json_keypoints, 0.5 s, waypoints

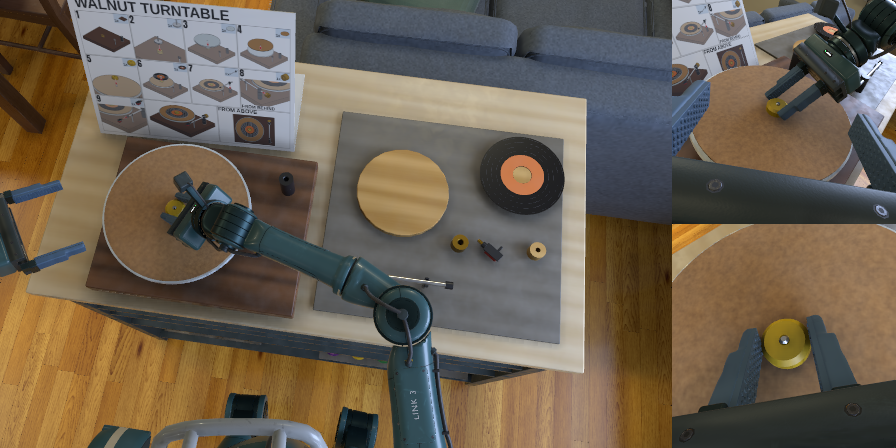R 519 265 116, 29 71 -64, 93 -38 0, 36. L 440 398 236, 55 -80 -24, -82 -57 0, 108. Base. Camera 195 -79 1137, 31 4 -95, 14 -99 0
{"right": {"points": [484.3, 180.3, 192.9, 493.3, 275.8, 115.5, 545.0, 254.6, 115.6]}, "left": {"points": [373.7, 494.0, 264.9, 387.4, 361.8, 236.2, 492.8, 434.9, 236.1]}, "base": [0.0, 0.0, 0.000]}

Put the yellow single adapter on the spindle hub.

{"right": {"points": [484.0, 180.8, 190.3, 487.8, 278.3, 112.7, 550.5, 252.5, 112.9]}, "left": {"points": [373.6, 494.1, 265.2, 387.4, 361.8, 236.5, 492.8, 434.9, 236.4]}}
